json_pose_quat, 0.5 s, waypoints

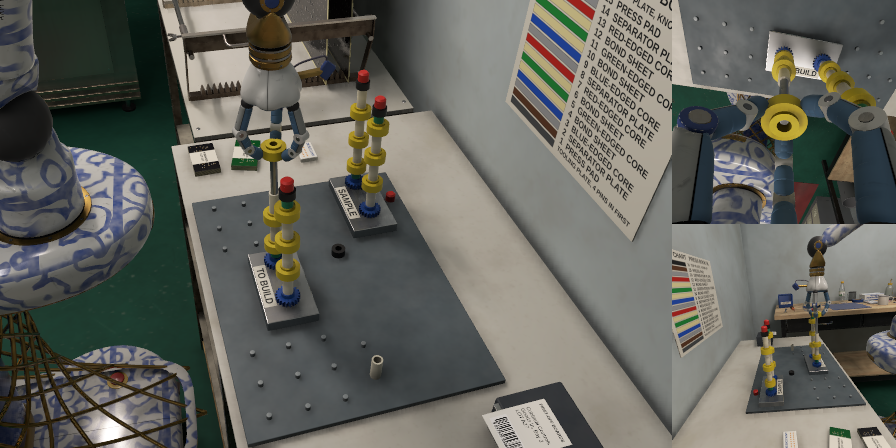R 433 -40 291, 1 0 -100, -28 -96 0, 33, tips 0 -24 146, 22 12 146, -22 13 146. Base. Camera 313 -898 913, 19 72 -67, 97 -22 4
{"arm": {"position": [0.433, -0.040, 0.291], "rotation": [0.001, -0.990, 0.140, -0.003], "gripper": 0.033, "thumb": [0.000, -0.024, 0.146], "index": [0.022, 0.012, 0.146], "middle": [-0.022, 0.013, 0.146]}, "base": [0.000, 0.000, 0.000]}

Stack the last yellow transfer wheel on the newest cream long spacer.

{"arm": {"position": [0.433, -0.040, 0.251], "gripper": 0.018, "thumb": [0.000, -0.013, 0.142], "index": [0.011, 0.004, 0.141], "middle": [-0.011, 0.004, 0.141]}}
